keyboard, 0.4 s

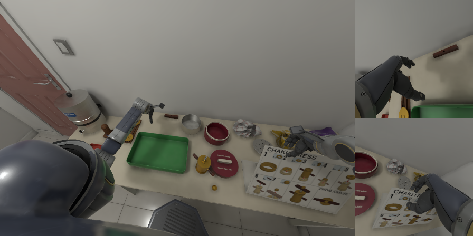R 457 447 221, 0 100 0, 53 0 85, 36, tips 15 21 124, 24 72 125, 6 72 125, -10 40 66, -21 39 59. L -181 613 552, 0 100 0, 13 0 -99, 89, tips 15 5 124, 24 -99 125, 6 -98 125, -10 -40 66, -21 -39 60. Base. Head 20 49. Camera 760, 0 75 66, 100 0 0

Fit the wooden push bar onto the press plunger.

L> a1 f14 q4 x1
